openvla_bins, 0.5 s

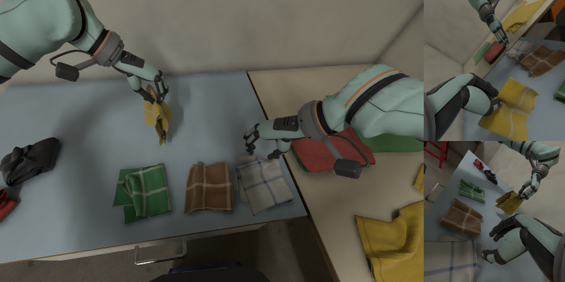R 109 25 379, -4 57 82, -91 -35 20, 29, tips 12 19 104, 18 61 105, 3 60 106. L -139 -96 413, -2 57 82, -99 11 -10, 0, tips 14 -38 102, 18 -49 105, 4 -47 104. Base. Head -5 38. Camera 566, 2 -58 -82

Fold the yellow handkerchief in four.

128 128 128 128 128 128 92 128 128 128 128 128 128 128 128 128 71 163 95 128 128 128 0 128 128 128 128 128 128 128 128 128 128 128 128 128 128
